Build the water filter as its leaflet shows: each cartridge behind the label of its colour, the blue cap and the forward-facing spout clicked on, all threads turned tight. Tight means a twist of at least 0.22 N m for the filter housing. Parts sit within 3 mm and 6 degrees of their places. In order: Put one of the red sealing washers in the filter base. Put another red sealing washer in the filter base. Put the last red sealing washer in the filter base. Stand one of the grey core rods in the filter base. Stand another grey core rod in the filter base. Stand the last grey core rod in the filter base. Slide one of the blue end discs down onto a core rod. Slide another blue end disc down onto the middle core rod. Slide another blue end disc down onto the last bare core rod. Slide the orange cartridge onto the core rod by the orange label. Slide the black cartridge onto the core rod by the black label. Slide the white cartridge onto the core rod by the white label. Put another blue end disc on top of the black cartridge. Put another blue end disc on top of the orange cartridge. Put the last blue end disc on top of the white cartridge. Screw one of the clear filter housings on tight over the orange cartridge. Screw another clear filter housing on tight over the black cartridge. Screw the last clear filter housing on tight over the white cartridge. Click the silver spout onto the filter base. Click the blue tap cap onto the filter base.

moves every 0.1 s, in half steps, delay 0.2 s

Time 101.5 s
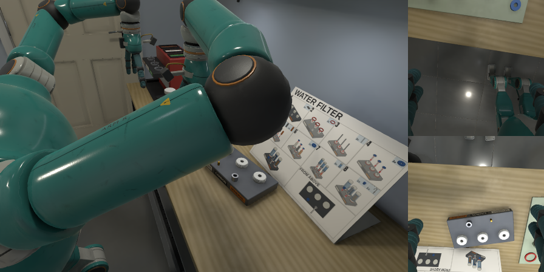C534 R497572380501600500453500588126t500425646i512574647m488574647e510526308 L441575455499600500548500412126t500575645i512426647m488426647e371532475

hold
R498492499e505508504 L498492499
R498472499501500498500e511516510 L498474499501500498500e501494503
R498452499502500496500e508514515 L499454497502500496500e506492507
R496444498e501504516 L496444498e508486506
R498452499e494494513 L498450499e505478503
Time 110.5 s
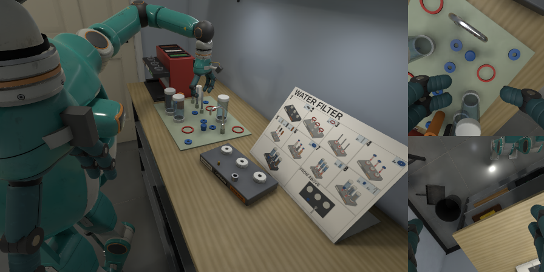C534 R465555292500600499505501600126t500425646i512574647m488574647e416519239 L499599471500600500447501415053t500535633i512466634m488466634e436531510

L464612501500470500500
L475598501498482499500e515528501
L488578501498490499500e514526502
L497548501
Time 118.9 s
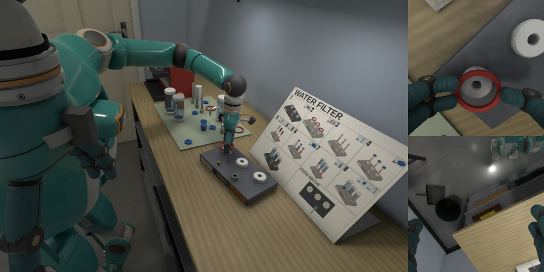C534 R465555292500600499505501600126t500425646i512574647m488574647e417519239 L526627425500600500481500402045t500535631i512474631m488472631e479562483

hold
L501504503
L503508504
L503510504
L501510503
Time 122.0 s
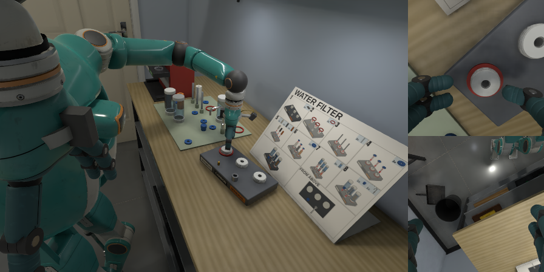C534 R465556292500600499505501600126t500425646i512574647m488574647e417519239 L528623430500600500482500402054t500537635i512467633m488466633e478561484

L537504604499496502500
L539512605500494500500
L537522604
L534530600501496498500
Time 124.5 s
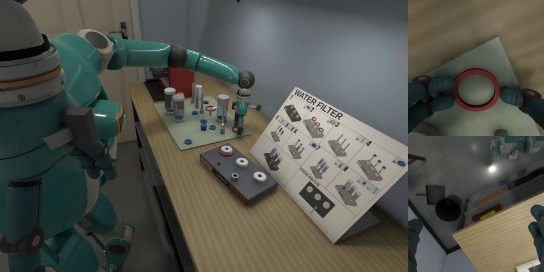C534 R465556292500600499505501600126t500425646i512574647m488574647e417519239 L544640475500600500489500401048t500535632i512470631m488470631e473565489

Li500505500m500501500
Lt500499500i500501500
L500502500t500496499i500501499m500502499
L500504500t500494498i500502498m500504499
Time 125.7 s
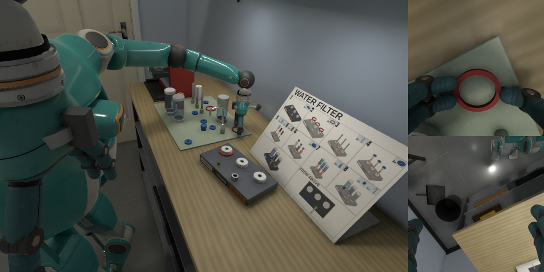C534 R465556292500600499505501600126t500425646i512574647m488574647e417519239 L544639475500600500490500401045t500534631i512472631m488471631e473565489

hold
L500500500
hold
L502484496
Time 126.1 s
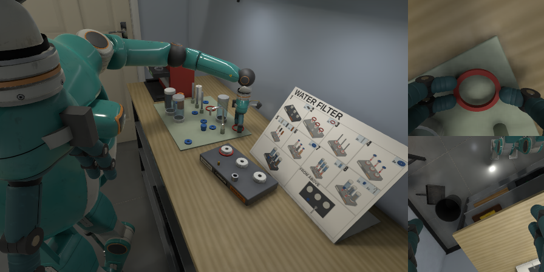C534 R465556292500600499505501600126t500425646i512574647m488574647e417519239 L544637475500600500490500401045t500534631i512472631m488471631e472564490

L501460494
L501438478
L502426459
L504424435
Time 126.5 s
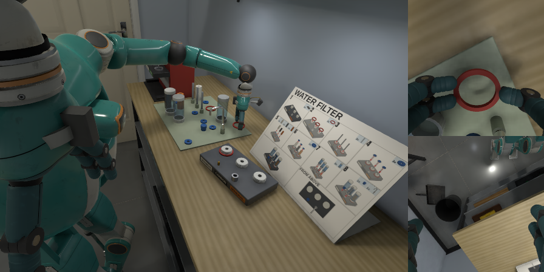C534 R465555292500600499505501600126t500425646i512574647m488574647e417519239 L544632474500600500490500401045t500534631i512472631m488471631e472562490

L504430416
L506444399
L507456391
L508468384
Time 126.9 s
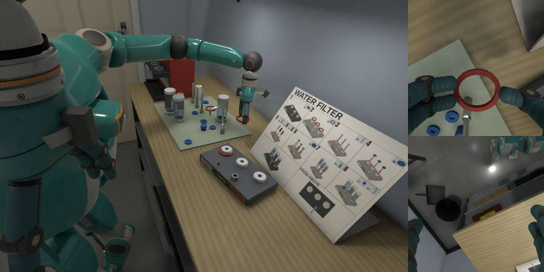C534 R465555292500600499505501600126t500425646i512574647m488574647e417519239 L545616459500600500490500401045t500534631i512472631m488471631e475556488

L506474384
L506482384
L507488382
L508494380
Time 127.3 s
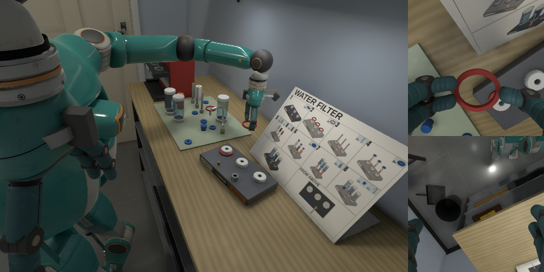C534 R465556292500600499505501600126t500425646i512574647m488574647e417519239 L547610435500600500490500401045t500534631i512472631m488471631e484554478

L507500382500502500500
L506514388
L506530394
L505546410
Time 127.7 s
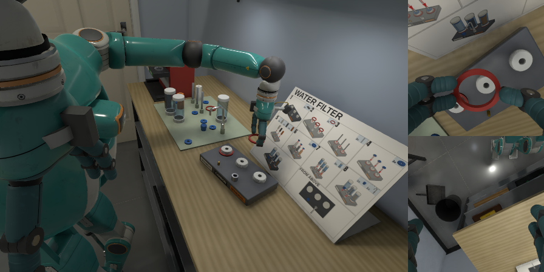C534 R465555292500600499505501600126t500425646i512574647m488574647e417519239 L548609409500600501489500401045t500534631i512472631m488471631e492555461

L504560431
L504564460
L501558478
L501540494
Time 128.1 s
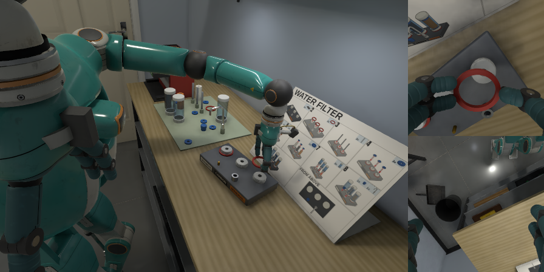C534 R465556292500600499505501600126t500425646i512574647m488574647e417519239 L549620392500600501489500401045t500534631i512472631m488471631e496559445

L501516498
hold
hold
L500500500
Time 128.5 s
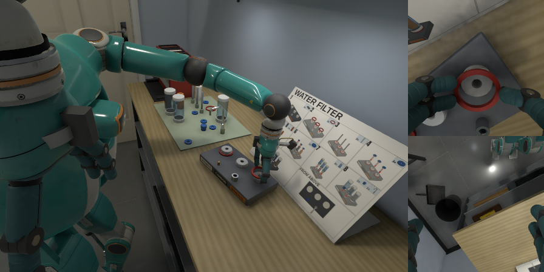C534 R465555292500600499505501600126t500425646i512574647m488574647e417519239 L550626390500600500489500401045t500534631i512472631m488471631e496563441

L502502501
L504506500
L504510500
L503510499
L502510501
L500512500
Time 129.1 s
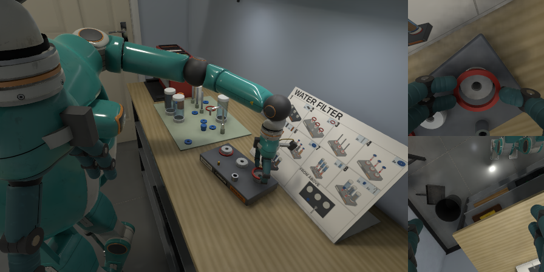C534 R465556292500600499505501600126t500425646i512574647m488574647e417519239 L550627390500600500489500401045t500534631i512472631m488471631e496564440

L500512500
L500512500
L500512500
L500512500
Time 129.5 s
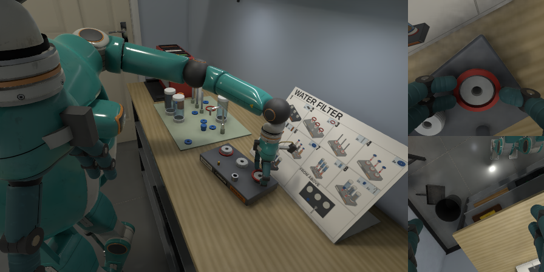C534 R465556292500600499505501600126t500425646i512574647m488574647e417519239 L550630390500600500489500401045t500534631i512472631m488471631e495565440

L500510500
L500510500
L500512500
L500512500
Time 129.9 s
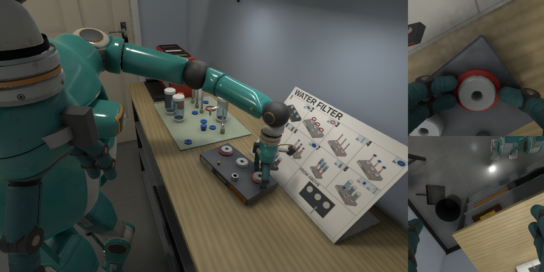C534 R465556292500600499505501600126t500425646i512574647m488574647e417519239 L550632390500600500489500401045t500534631i512472631m488471631e495566440

L500500500
Li500505498m500506498
hold
hold
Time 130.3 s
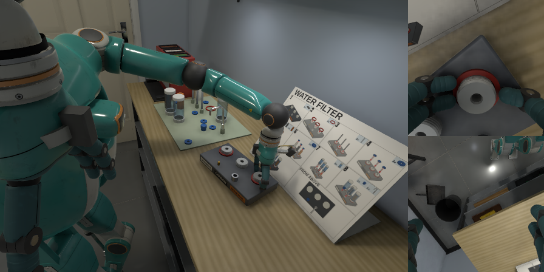C534 R465556292500600499505501600126t500425646i512574647m488574647e417519239 L550633390500600500489500401045t500534631i512471631m488470631e495566439

hold
hold
L500500500t500496499i500503499m500503499
L500498500t500499500i500501500m500501500
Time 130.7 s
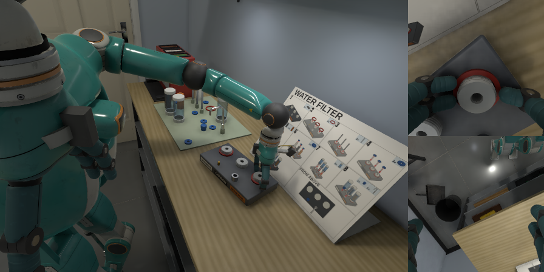C534 R465556292500600499505501600126t500425646i512574647m488574647e417519239 L550633390500600500489500401045t500534631i512472631m488471631e495566439

L500494500t500501500i500499500m500499500
L499488502t500503504i500497500m500497500
L499468506t500504505i500495501m500496502
L497446516t500502503i500495503m500495503
L491428538500502500500t500499499i500496503m500497503
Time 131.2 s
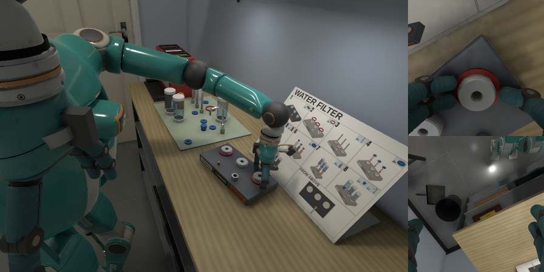C534 R465556292500600499505501600126t500425646i512574647m488574647e417519239 L550632390500600500489500401047t500535632i512471631m488470631e495566440

L484426563500504500500t500498497
L477432586500504500500
L473442604499504502500
L471456612499504502500
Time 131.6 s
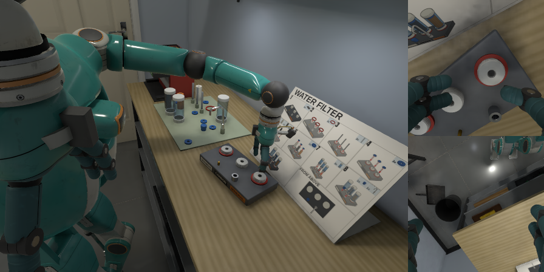C534 R465556292500600499505500600126t500425646i512574647m488574647e417519239 L548618398501600500487500401053t500536634i512466634m488466634e495559450

L469464616499506502500
L469470616499506502500
L469474618501506503500
L470476621502504501500
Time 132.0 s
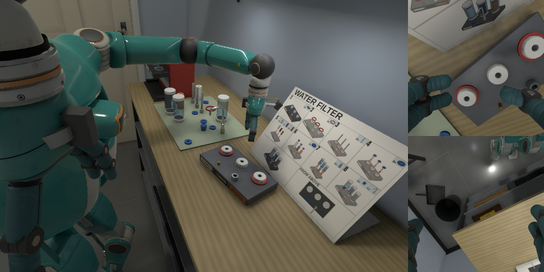C534 R465556292500600500505500600126t500425646i512574647m488574647e417519239 L542608421501600500484500401053t500535633i512465634m488465634e487554472

L470478621502504501500
L469480618500506500500
L470480621500506500500
L470480619499504502500
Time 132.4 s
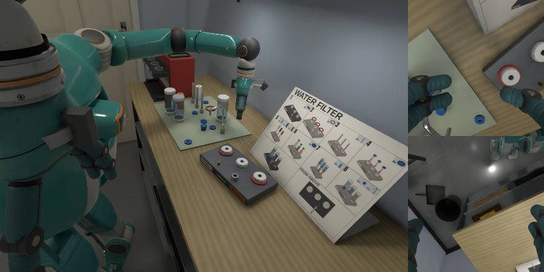C534 R465556292500600500505500600126t500425646i512574647m488574647e417519239 L535602447500600500480500402053t500535633i512465634m488465634e475549490

L470482619499504502500
L470488621502506501500
L469494622502506501500
L469502622500504500500
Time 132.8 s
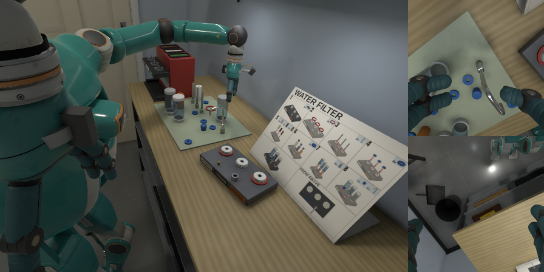C534 R465556292500600499505500600126t500425646i512574647m488574647e417519239 L529598472500600499477499403053t500535633i512465634m488465634e460544501

L469510618500504500500
L470522614502506501500
L473534609
L475548594501504498500
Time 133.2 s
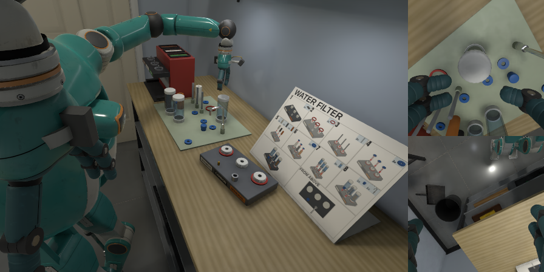C534 R465555292500600499505501600126t500425646i512574647m488574647e417519239 L522598498500600499473499404053t500535633i512465634m488465634e448539507

L478560578501504498500
L484574561
L489586541
L493598523
